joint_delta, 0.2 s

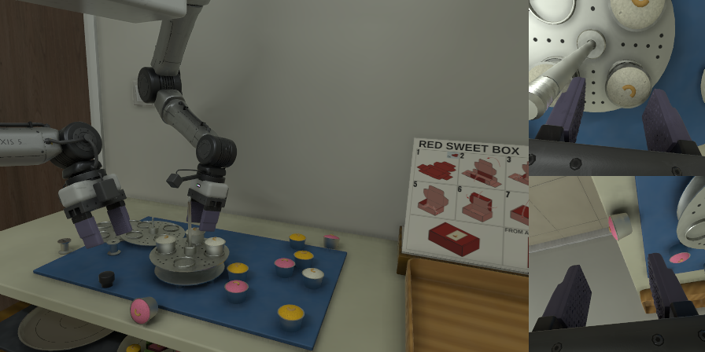R joints 0 28 -95 113 -27 -82 86, 80 -50 159, 40 8 -91, -19 98 0, 58. L joints -43 10 -9 113 16 -70 80, 80 188 116, -7 -23 -97, -95 30 0, 58. Torso joints 704. Base. Camera 676 -398 426, -56 80 -23, 81 58 4

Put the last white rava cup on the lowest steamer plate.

L554535482525501426483500 B500500500
